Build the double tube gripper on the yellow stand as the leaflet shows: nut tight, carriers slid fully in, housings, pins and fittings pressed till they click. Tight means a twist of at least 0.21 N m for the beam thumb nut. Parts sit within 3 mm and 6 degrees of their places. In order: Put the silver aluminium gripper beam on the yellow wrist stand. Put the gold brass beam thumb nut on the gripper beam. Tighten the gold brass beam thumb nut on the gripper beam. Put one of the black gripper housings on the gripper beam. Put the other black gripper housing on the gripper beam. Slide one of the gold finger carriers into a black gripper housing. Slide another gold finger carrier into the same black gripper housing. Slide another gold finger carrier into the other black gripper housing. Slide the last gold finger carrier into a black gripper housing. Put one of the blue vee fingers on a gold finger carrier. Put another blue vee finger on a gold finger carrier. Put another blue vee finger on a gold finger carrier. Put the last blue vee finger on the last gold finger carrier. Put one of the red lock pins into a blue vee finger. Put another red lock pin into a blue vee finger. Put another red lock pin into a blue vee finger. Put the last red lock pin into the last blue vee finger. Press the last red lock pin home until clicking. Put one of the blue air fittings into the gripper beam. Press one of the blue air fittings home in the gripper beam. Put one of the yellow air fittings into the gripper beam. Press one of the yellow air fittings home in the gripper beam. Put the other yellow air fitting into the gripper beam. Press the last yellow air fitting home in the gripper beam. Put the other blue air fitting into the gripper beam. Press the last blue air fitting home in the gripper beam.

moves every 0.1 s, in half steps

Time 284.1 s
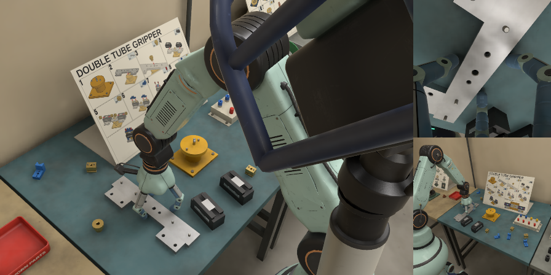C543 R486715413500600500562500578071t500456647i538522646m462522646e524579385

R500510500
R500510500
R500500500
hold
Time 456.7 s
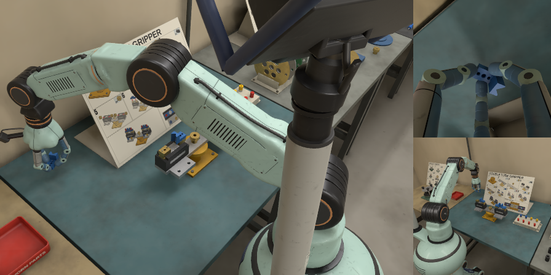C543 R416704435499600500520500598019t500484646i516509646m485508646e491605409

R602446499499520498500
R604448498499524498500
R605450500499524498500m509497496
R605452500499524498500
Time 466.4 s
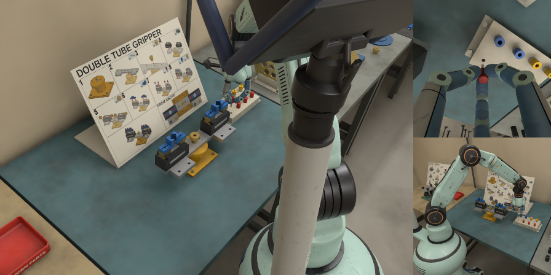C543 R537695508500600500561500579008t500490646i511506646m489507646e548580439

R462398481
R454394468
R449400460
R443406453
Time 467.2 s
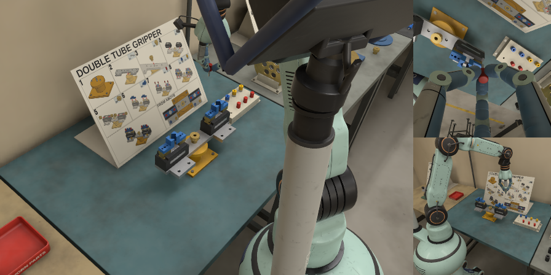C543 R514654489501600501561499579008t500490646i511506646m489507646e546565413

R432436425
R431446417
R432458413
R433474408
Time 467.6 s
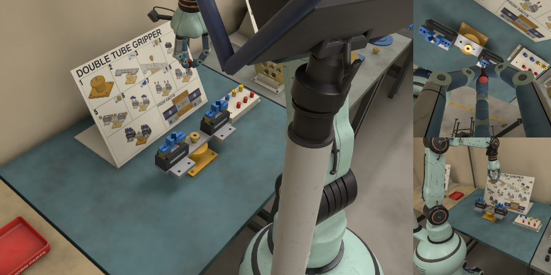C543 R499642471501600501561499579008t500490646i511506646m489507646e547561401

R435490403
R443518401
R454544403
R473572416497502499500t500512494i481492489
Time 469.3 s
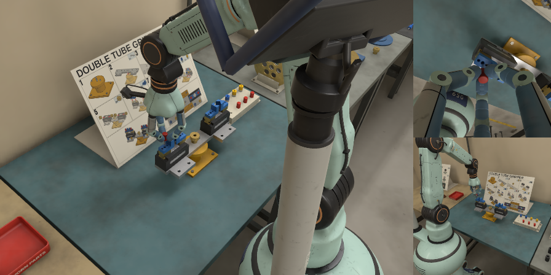C543 R489673436501600500563500578008t500490646i511506646m488506646e546560395

R500508500503506501500
R500510500
R500510500
R500510500
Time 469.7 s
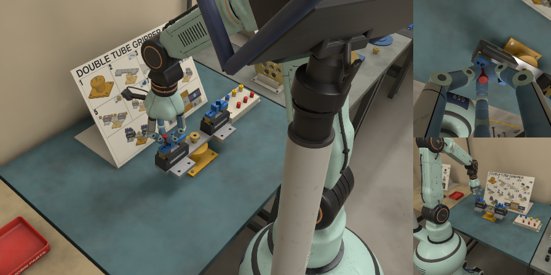C543 R488675436500600501565500576008t500490646i511506646m488506646e545560395

R500512500
R500512500
R500512500
R500514500
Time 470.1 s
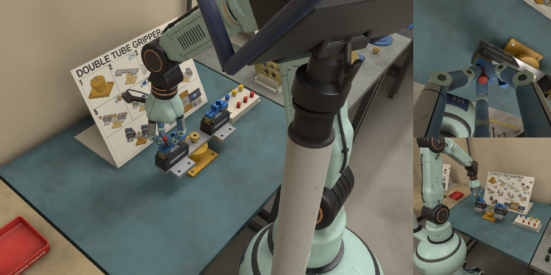C543 R489677436500600501565500576008t500490646i511506646m488506646e544560396

R500514500
R500514500
R500514500
R501516502
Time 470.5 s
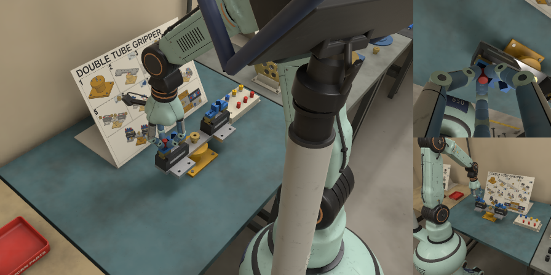C543 R489679436500600501565500576007t500490646i510506646m488506646e543561397

R501518502
R500516500
hold
hold
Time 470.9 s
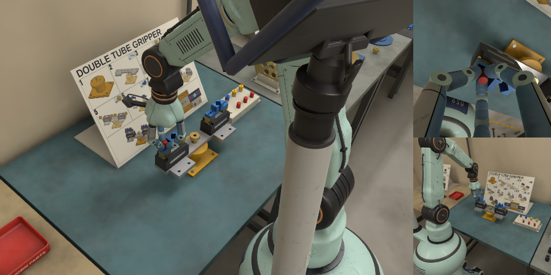C543 R489680436500600501565500576007t500490646i510506646m488506646e542561397

R501504502t500511494i484492490m517492490
R501498502t500504498i494497497m506497497
R499496503t500499500i501500500m499500500
R499496503t500497500i502502500m497501500
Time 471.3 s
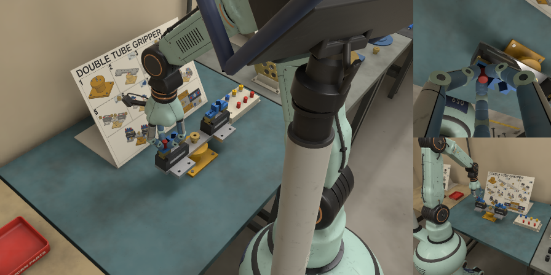C543 R488680436500600500565500576011t500488646i512507646m487507647e543561397

R500490500t500496500i503502500m497502500
R503482501t500501499i500500499m501500499
R511464513t500495500i504502500m497503500
R520452531t500495500m496503500
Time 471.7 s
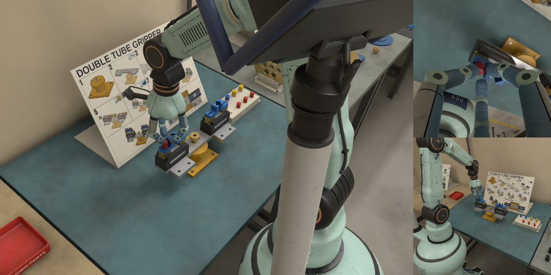C543 R490674438500600501565500576017t500484646i514508646m484508646e545560396

R540452559m497503501
R557464580t500497500m499501500
R565478593500498500500
R567490598
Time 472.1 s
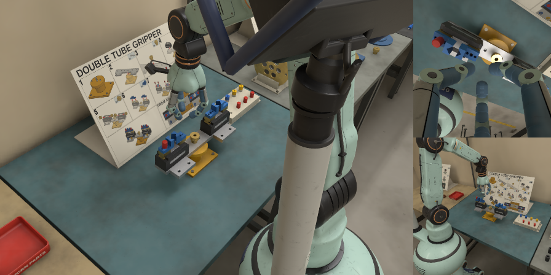C543 R500667453499600500565500576023t500480646i517509646m482510646e549559396

R568500600
R567506598501498497500
R566514596
R567520598500498500500
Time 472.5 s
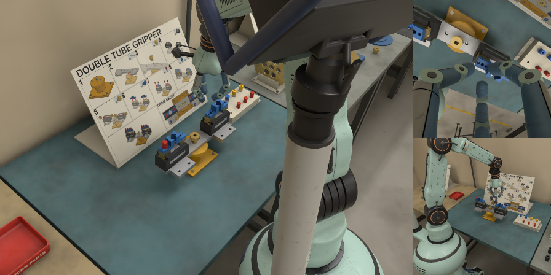C543 R515668474500600500564500577023t500480646i517510646m483510646e548562406

R567526598
R566530596502498499500
R565538593
R563546591501498497500
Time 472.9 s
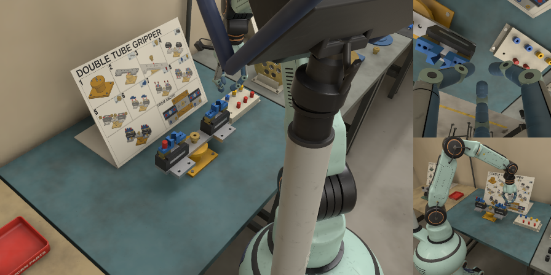C543 R531676498499600499563501578023t500480646i517510646m483510646e548569422

R560558588
R555570581502498499500
R547582567
R535586552502498499500
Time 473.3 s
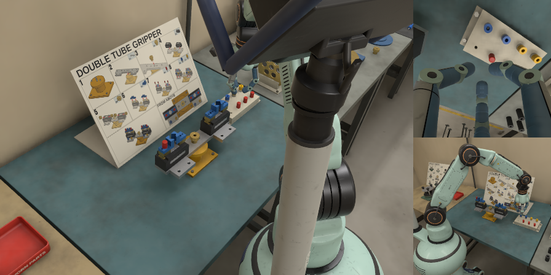C543 R543691514500600499562501579023t500480646i517510646m483510646e551580439

R520574531
R506556513
R501528502
R500510500
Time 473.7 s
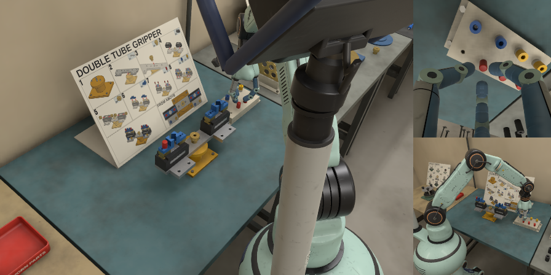C543 R544700517500600500561500579023t500480646i517510646m483510646e551587446

hold
hold
R499516498
R499530498
R499534498
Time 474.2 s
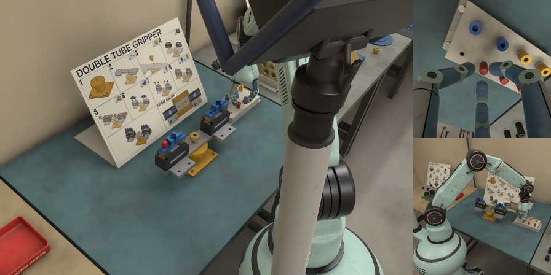C543 R544703516500600500561500579023t500480646i517510646m483510646e551588448

R500528500
R500518500
R500506500502500499500
hold
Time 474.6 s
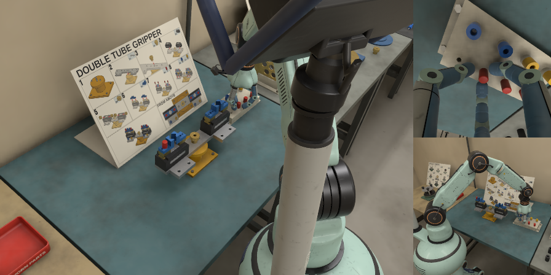C543 R544708516500600500561500579023t500480646i517510646m483510646e550590449

Rt500504500i497498500m504498500
hold
Rt500504500i497498500m504498500
Rt500504500i496498500m504498500
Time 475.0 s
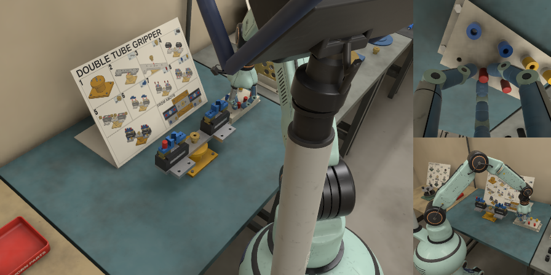C543 R544708516500600500561499579017t500484646i514508646m485508646e550590449

Rt500504500m504498500
Rt500504500i496498500m504498500
Rt500504501i501501500m500500499
Rt500504501
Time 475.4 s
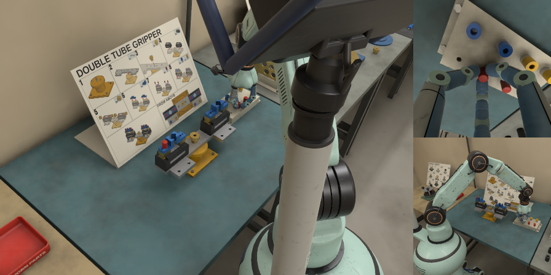C543 R544708516500600500561499579011t500488646i513507647m487507647e550590449

Rt500502498i495497497m506497497
Rt500506495i487492493m513492493
Rt500507495i485491492m515491493
Ri486493493m514493494
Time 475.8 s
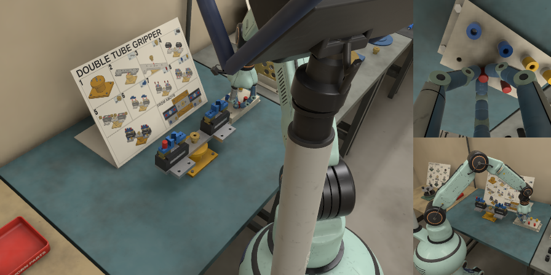C543 R544708516500600500561499579009t500489646i512506646m488506646e550590449

Rt500508495m514494493
Ri486494493
Rt500509495m515494492
R500496500i485493492
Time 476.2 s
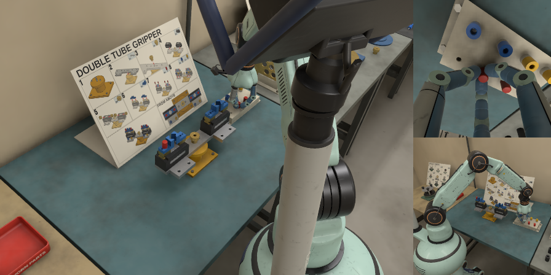C543 R544708516500600500561499579008t500489645i512506646m489506646e550590449

R500474500
R498450501t500510495i484493491m516494491
R489432499
R476422497
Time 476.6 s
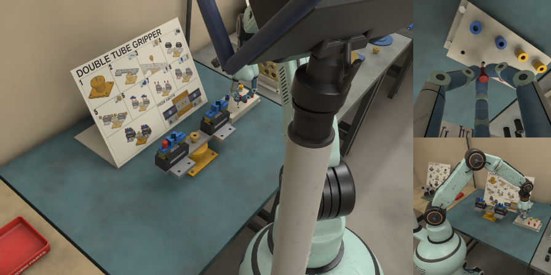C543 R544699516500600501561499579008t500490645i512506646m489506646e551586445

R463406489t500510495i483493491m517493491
R453394477t500512494i481492489m518492489
R450388468m519492489
R448390462
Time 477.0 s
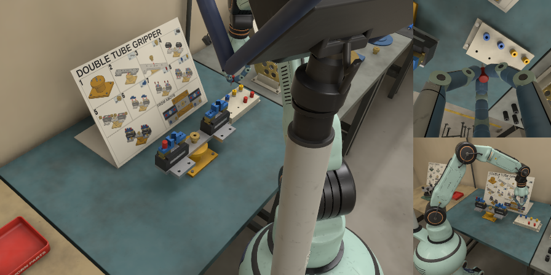C543 R534676512500600501561499579008t500490645i512506646m489506646e549576434

R446394456
R444398449
R443404439
R445414432
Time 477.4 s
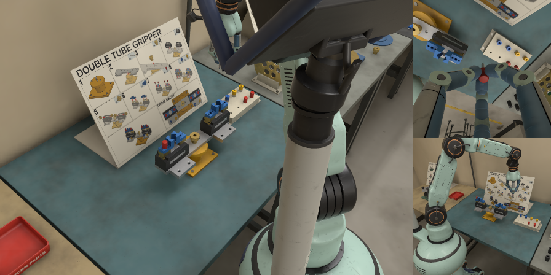C543 R522654501500600501561499579008t500490645i512506646m489506646e547568420

R450440422
R458474415497500499500
R477526421
R496572430
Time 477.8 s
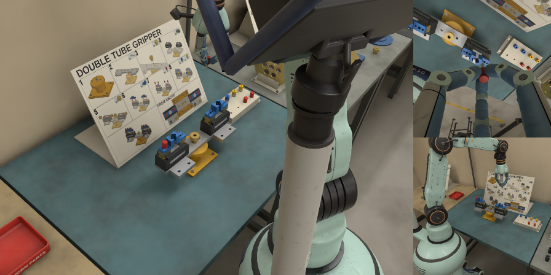C543 R513648483501600501561499579008t500490645i512506646m489506646e548562407

R515598447
R521604462m519493489
R520584477
R516560484
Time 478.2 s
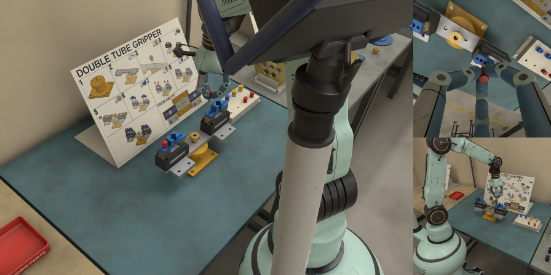C543 R517669474501600500561499579008t500490645i512506646m489506646e548562406

R508530493
hold
hold
hold
R500502500t500513492i478490486m522492486
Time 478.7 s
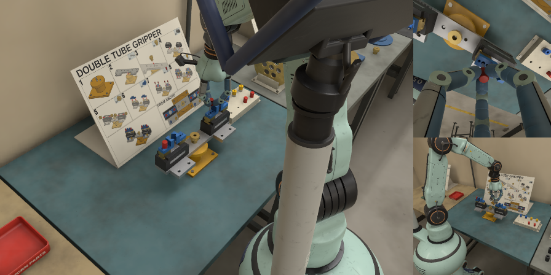C543 R518673473501600500561499579008t500490645i512506646m489506646e548562407

R503504501502500499500t500514492m523491486
R503506501i477490486
R502506499
R502508499
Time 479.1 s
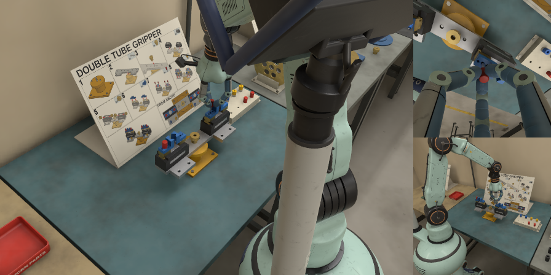C543 R518674474501600501561499579007t500491645i511506646m489506646e548562407

R502508499
R500510500
R500512500
R500512500
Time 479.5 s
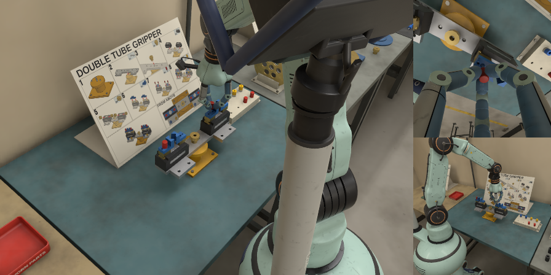C543 R519676474501600501561499579007t500491645i511506646m489506646e547563408

R500512500
R500512500
R500514500m524492486
R500514500
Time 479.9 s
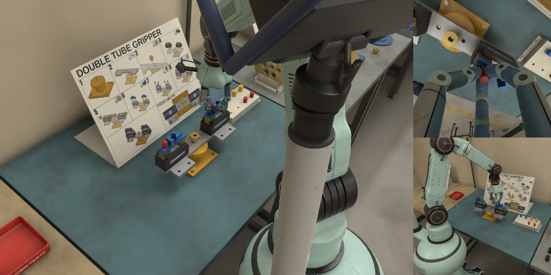C543 R519678474501600501561499579007t500491645i511506646m489506646e547563409

R500514500
R500518500
R500520500
R500518500
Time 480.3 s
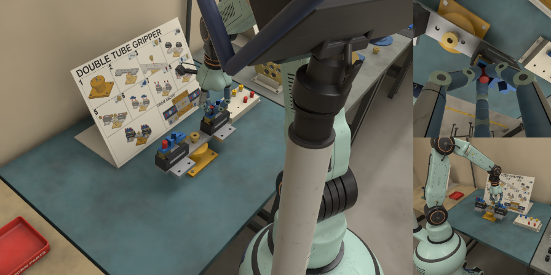C543 R519680473501600501561499579007t500491645i511506646m489506646e546564410

hold
hold
R501504502t500507497i488495494m513496494
R500498500t500500501i499500500m501500500
R500498500t500498500i502501500m498501500
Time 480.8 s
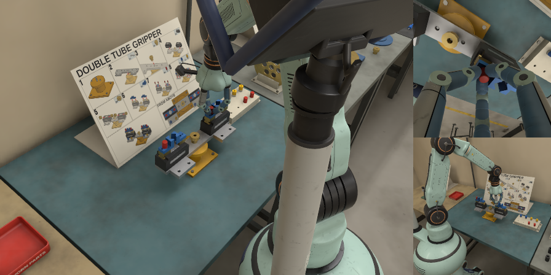C543 R519680473501600501561499579009t500490646i512507646m488507647e546564410

R500496500t500496499i503502499m497502499
R501490502t500497499i502501499m498502499
R501482504t500501500i499500500m501500500
R508470512500492500500t500496501i502502501m497502501
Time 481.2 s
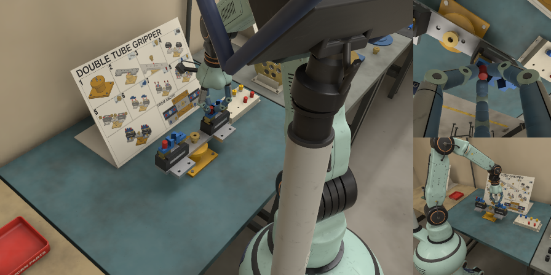C543 R519678474501600501561499579015t500487645i515508646m486508646e547563409

R517462526500480500500t500495501
R535474552500466500500t500494501i503502500m497502500
R552494576500452500500
R557514587498442501500t500498500
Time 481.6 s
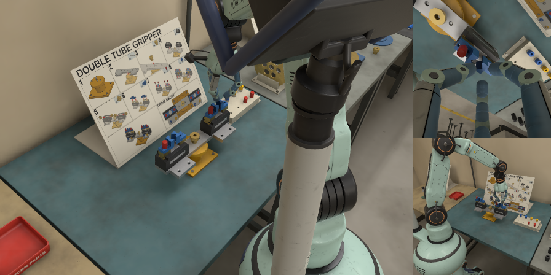C543 R526672484500600501540499592022t500481646i517510646m483510647e548564413

R557526587497436499500m499500500
R557534585500430500500t500499500
R556538583502428499500
R553542582502428499500
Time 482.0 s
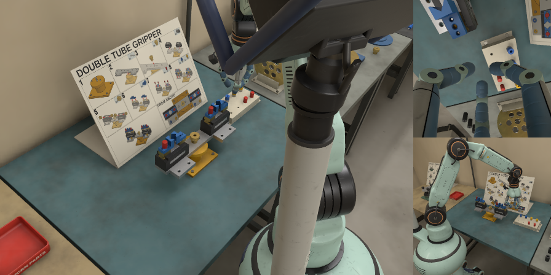C543 R538679503500600500491500600024t500480646i517510646m483510647e550572429

R553546580500428500500
R553550582500428500500
R553552582503432501500
R550556577503440501500
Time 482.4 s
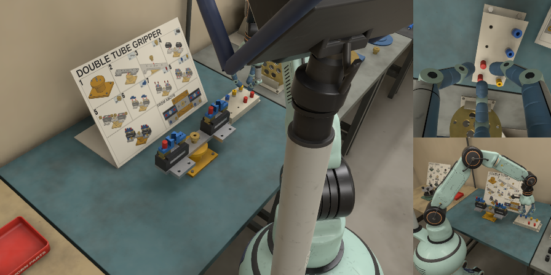C543 R550690520500600500442500581024t500480646i517510646m483510647e554584445

R545556570502450499500
R535548552502466499500
R520536531502480499500
R509520514
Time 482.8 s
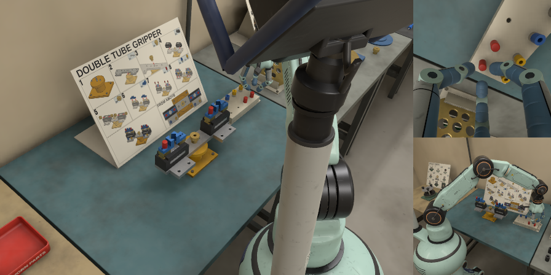C543 R558700532500600499422500562024t500480646i517510646m483510647e558596455

hold
hold
hold
hold
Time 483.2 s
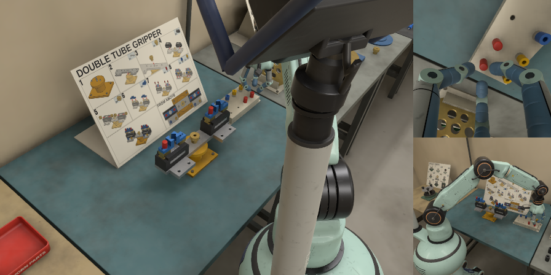C543 R558701532500600500421500562024t500480646i517510646m483510647e558597455

R499514498
R499530498
R499534498
R500530500
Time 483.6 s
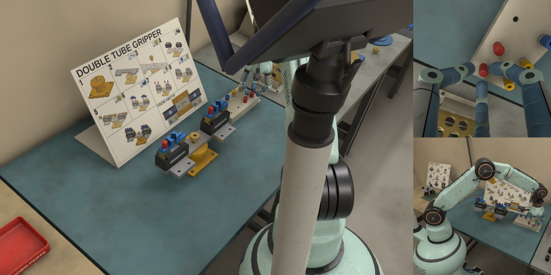C543 R558706532500600500421500562024t500480646i517510646m483510647e558599457

R500518500
hold
hold
Rt500505500i496498500m504498500
hold
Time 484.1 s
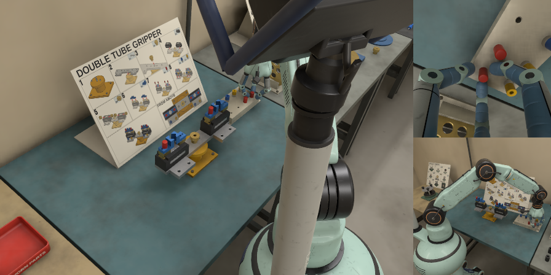C543 R558708532500600500421500562023t500481646i517510646m483510647e558600457

Rt500505500i496498500m505498500
Rt500505500i496498500m505497500
Rt500505500i496498500m505497500
Rt500505500i496497500m505497500
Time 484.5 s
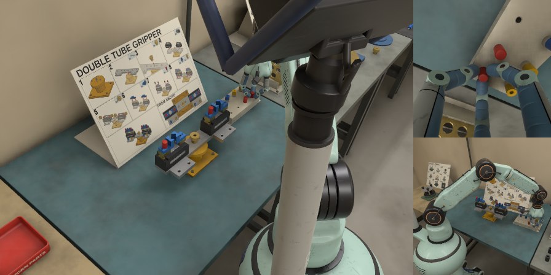C543 R558708532500600500421500562012t500488647i513508647m488507647e558600457

Rt500502499i497498498m504498498
Rt500507496i490494494m510494493
Rt500512493i484491490m517490489
Rt500513492i482490489m518490488
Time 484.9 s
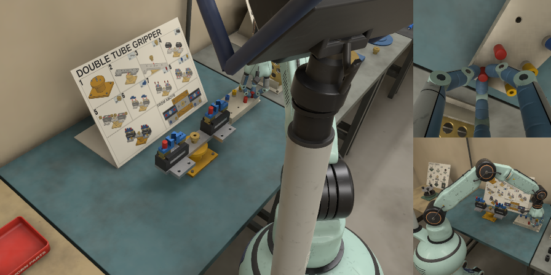C543 R558708532500600500421500562009t500489646i512507646m489506646e558600457

hold
Rt500512493
hold
hold
R500474500
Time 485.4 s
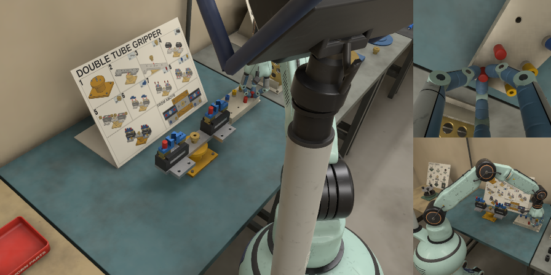C543 R558708532500600500421500562008t500489646i511507646m490506646e558600457

R499448498500498500500
R492438488500486500500
R483442472500472500500
R470442453500452500500
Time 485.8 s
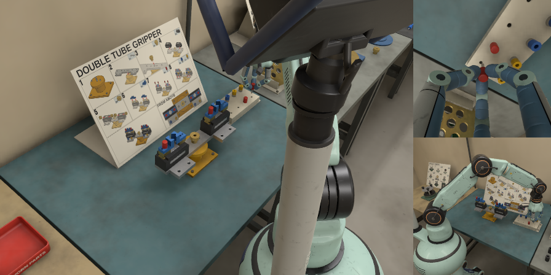C543 R556696529500600501415500553008t500489646i511507646m490506646e557592452

R459442438498436501500
R453444431498426501500
R455450430498422501500
R455456430498420501500
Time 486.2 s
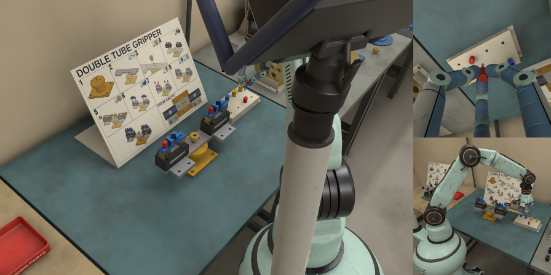C543 R547684515500600501400500503008t500489646i511507646m490506646e553579439

R454458429498418501500
R451460425498420501500
R450462423498422501500
R450468423498430501500
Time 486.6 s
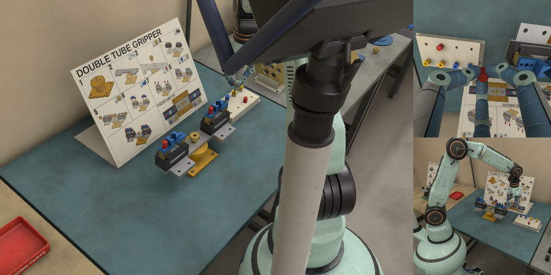C543 R538676501500600501412500452008t500489646i511507646m490506646e550569424

R453474427498442501500
R463488443498458501500
R475502462498474501500
R488506483
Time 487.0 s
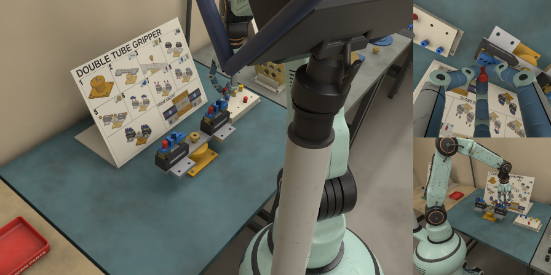C543 R528672486500600500438500421008t500489646i511507646m490506646e549565414

R497502497500498500500
hold
hold
Rt500513493i481489487m519491488
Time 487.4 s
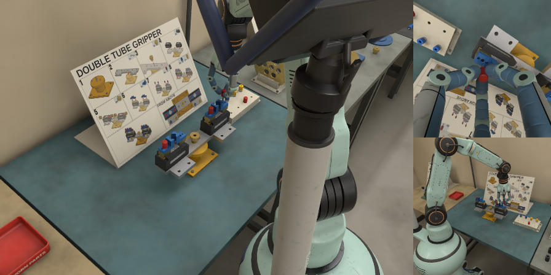C543 R528673486500600500439500421008t500489646i511507646m490506646e549565414

R503502501t500514492i479488486m521490486
R503506501t500515492
R502508499
R502508499
